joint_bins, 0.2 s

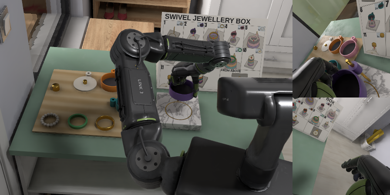R joints 125 45 -77 120 -86 100 -105, 382 -142 321, 0 0 -100, 100 0 0, 96, tips 15 -12 123, 21 106 124, 4 106 125, -13 107 122, -28 104 102. L joints 117 30 -118 94 84 -100 130, 523 235 138, 0 1 -100, -29 -96 -1, 59, tips 14 3 125, 15 -96 126, 6 -45 63, -10 -43 56, -22 -42 51. Torso joints 321. Base. Camera -504 105 951, 74 19 -65, 30 -95 7

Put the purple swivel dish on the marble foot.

128 128 128 128 128 128 128 255 128 128 128 128 128 128 128 128 128 128 128 128 128 128 128 118 128 125 130 121 134 135 115 129 128 128 128 128 128 128 128 128 128 128 128 128 128 128 128 128 128 128
